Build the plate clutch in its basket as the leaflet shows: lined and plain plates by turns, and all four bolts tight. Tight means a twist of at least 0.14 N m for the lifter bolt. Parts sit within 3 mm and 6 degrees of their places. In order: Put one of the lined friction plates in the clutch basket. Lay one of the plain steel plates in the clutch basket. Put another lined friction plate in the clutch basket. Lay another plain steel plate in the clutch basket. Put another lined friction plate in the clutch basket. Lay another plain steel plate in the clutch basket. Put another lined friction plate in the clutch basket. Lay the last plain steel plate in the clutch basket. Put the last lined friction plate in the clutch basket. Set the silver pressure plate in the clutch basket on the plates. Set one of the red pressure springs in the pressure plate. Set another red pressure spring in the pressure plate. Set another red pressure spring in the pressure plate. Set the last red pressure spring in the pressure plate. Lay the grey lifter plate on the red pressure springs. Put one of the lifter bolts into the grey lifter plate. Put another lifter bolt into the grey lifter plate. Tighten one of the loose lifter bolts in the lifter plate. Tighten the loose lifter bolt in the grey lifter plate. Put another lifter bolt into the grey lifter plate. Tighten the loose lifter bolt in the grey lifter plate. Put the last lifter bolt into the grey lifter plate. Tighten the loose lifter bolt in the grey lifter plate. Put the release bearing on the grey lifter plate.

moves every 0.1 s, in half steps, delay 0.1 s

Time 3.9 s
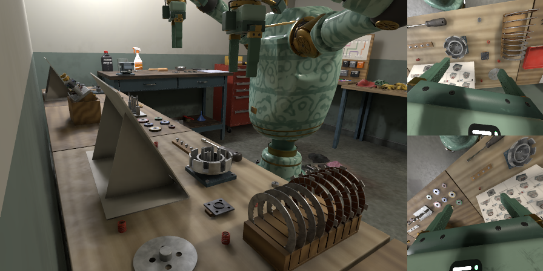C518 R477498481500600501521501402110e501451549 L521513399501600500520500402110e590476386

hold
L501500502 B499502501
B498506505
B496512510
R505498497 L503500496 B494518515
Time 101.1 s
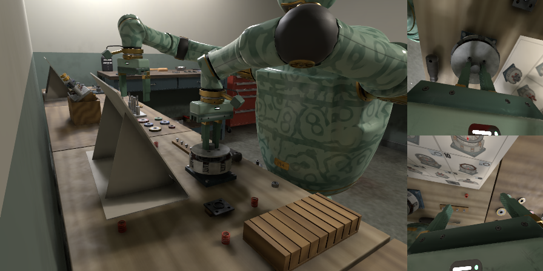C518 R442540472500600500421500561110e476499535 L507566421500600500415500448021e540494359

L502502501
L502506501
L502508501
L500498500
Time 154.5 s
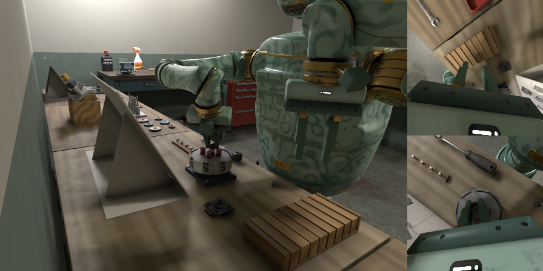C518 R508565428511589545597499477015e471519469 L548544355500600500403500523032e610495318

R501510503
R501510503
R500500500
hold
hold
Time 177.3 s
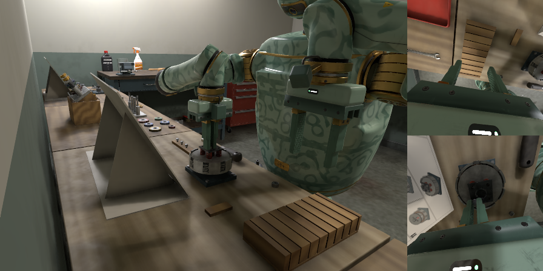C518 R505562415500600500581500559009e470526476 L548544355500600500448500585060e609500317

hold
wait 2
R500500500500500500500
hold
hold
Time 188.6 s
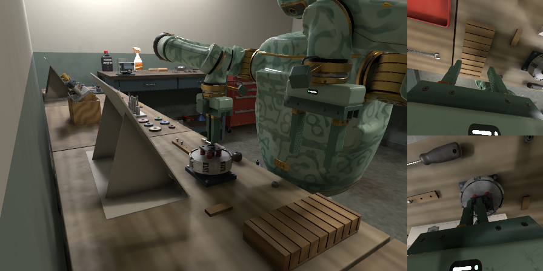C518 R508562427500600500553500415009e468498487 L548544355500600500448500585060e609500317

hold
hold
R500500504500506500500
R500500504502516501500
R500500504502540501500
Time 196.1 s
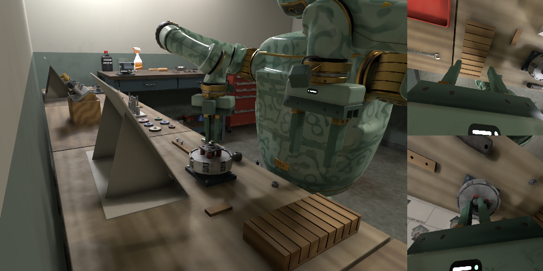C518 R508562427500600499593499464009e470489487 L548544355500600500448500585060e609500317

R499498502502568501500
R499498502501596498500
R499498502501614498500
R499498502501624498500
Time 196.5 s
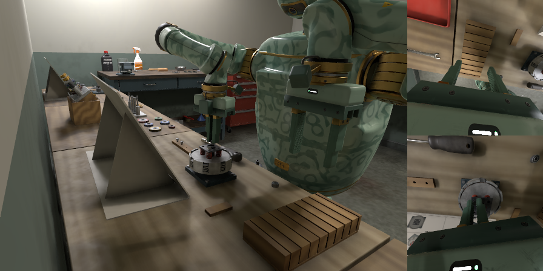C518 R508562427500600500568500427009e469491486 L548544355500600500448500585060e609500317

R499498502501624498500
R498498503501624498500
R498498503501624498500
R498498503501624498500e495530501
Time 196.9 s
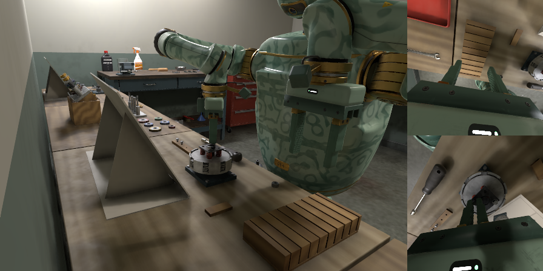C518 R508562427500600500487500401009e468495487 L548544355500600500448500585060e609500317

R498498503503622499500
R498498503503624499500
R498498503503624499500
R498498503500624500500
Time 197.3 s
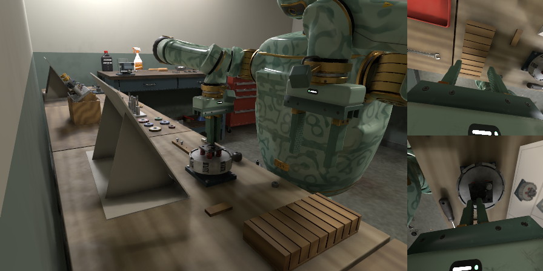C518 R508562427500600500415500448009e467501487 L548544355500600500448500585060e609500317

R498498503500624500500
R498498503503624499500
R498498503503624499500
R498498503501624498500
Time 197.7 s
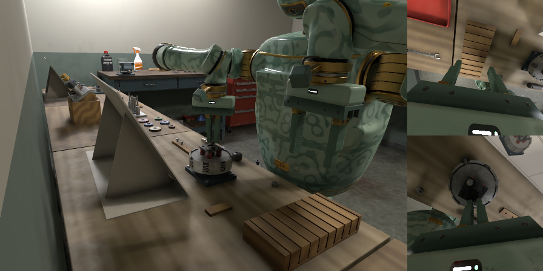C518 R508562427500600500406500533009e466507487 L548544355500600500448500585060e609500317

R498498503501624498500
R498498503503624499500
R498498503503624499500
R498498503503624499500e502540497
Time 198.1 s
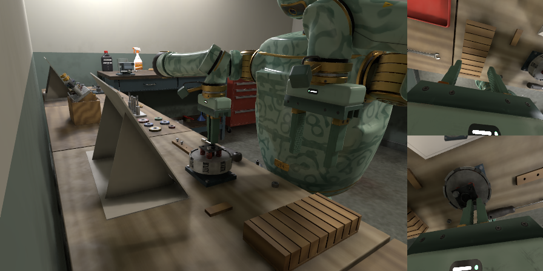C518 R508562427500600500467500594009e466514486 L548544355500600500448500585060e609500317

R498498503501624498500
R498498503501624498500
R498498503501614498500
R498498503503574499500
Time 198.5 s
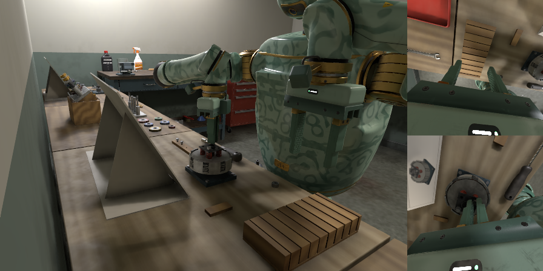C518 R508562427500600499552500585009e467522486 L548544355500600500448500585060e609500317

R498498503502530501500
hold
hold
R499500502500500500500
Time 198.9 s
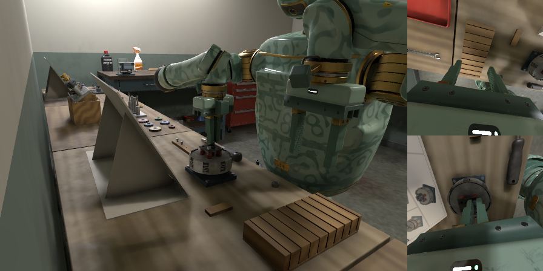C518 R508562427500600500577500564009e468525485 L548544355500600500448500586060e609500317

hold
hold
hold
R500500500500500500500
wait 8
R499498502500494500510
R498498503500484500508
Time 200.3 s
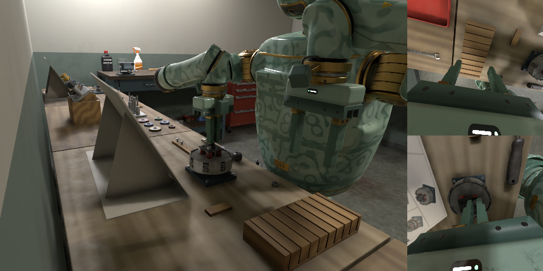C518 R508562427501600500577500564009e468525485 L548544355500600500448500585060e609500317

R498498503501458503500
R499500502499430502500
R502500501499404502500
R502498501499388502500
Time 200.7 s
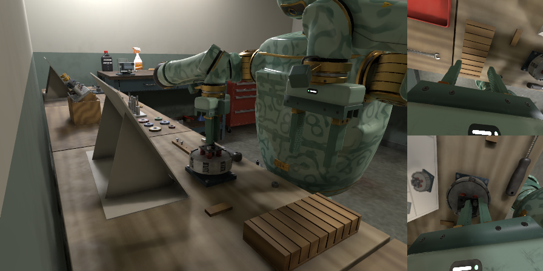C518 R507562427500600500548500588017e467522486 L548544355500600500448500585060e609500317

R500498500499380502500
R500498500500378500500
R502498501500378500500
R502498501499378502500
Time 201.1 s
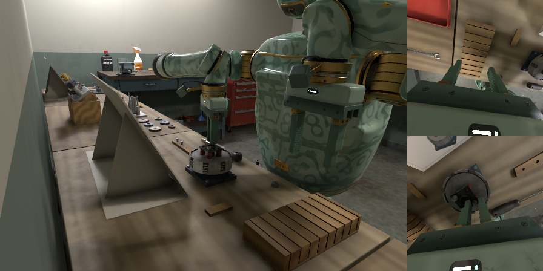C518 R507562427500600501465500594017e466514486 L548544355500600500448500585060e609500317

R500498500499376502500
R500498500499378502500
R502500501497378501500
R502500501498378499500
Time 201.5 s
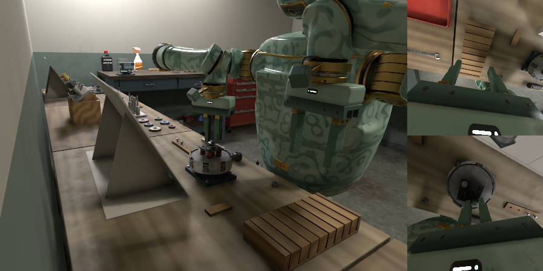C518 R507562427500600501405499531017e467506486 L548544355500600500448500585060e609500317

R499498502500378500500
R500498500499378502500
R502498501499376502500
R502498501499378502500
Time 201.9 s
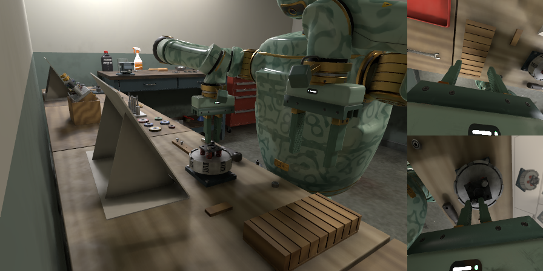C518 R507562427500600500416500446017e467500487 L548544355500600500448500586060e609500317

R500498500499378502500e502486501
R500500500499378502500
R502500501499376502500
R502498501499378502500
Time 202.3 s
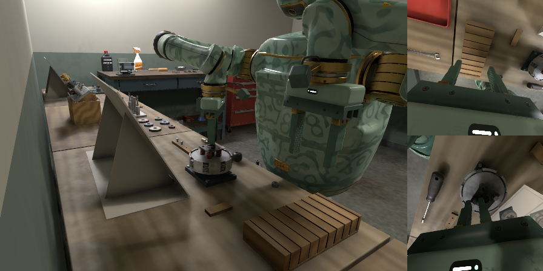C518 R507562427499600500489500401017e468496487 L548544355500600500448500585060e609500317

R502498501500378500500
R500498500500378500500
R500500500499378502500
R500500500499388502500
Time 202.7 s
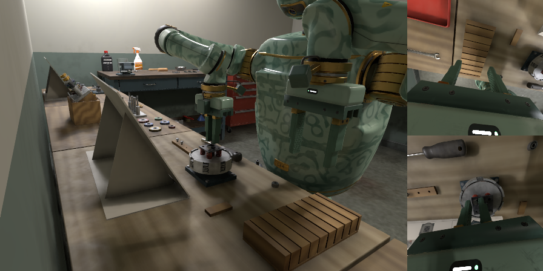C518 R507562427500600500570500429017e469492487 L548544355500600500448500585060e609500317

R502498501499426502500
R500498500500472500500
hold
hold
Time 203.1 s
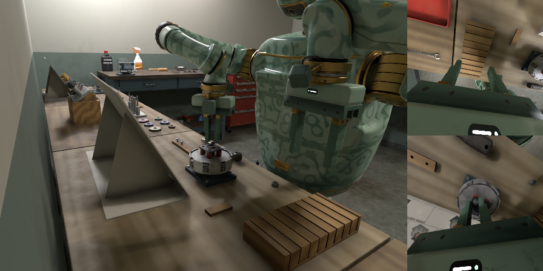C518 R507562427500600500594500465017e470489487 L548544355500600500448500585060e609500317

hold
R502498501500506500483
R502498501500516500500
R502500501500540500500
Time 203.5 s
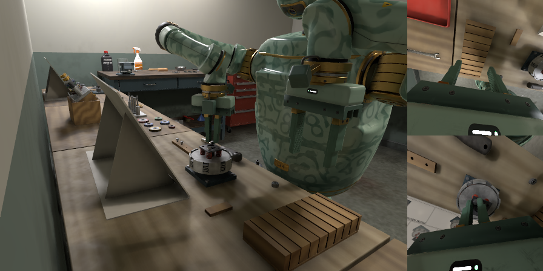C518 R508562427501600500593499463009e470489487 L548544355500600500448500585060e609500317

R499500502500568500500
R499500502500596500500
R499500502501614498500
R499500502501622498500
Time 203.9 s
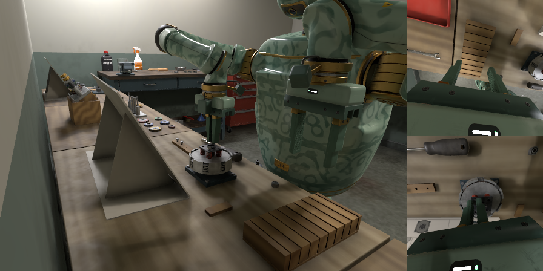C518 R508562427500600499560500420009e469491487 L548544355500600500448500585060e609500317

R499500502501624498500
R498500503501622498500
R498500503501622498500
R498500503501622498500
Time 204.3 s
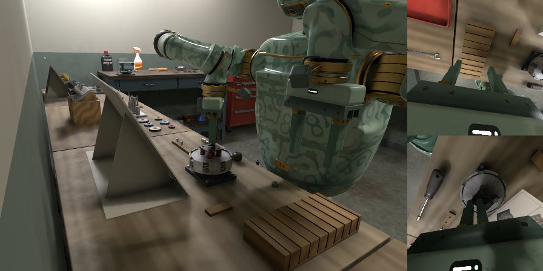C518 R508562427500600499476499403009e468496487 L548544355500600500448500585060e609500317

R498500503501624498500
R498500503503622499500
R498500503503622499500
R498500503501624498500
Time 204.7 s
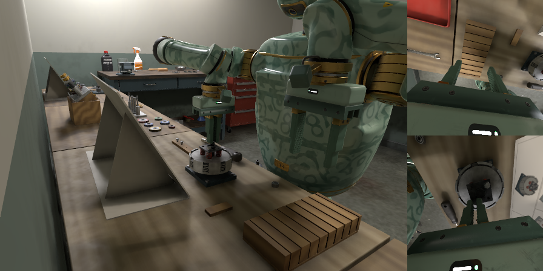C518 R508562427500600500409500458009e467501487 L548544355500600500448500585060e609500317

R498500503501624498500
R498500503501622498500
R498500503503622499500
R498500503503622499500
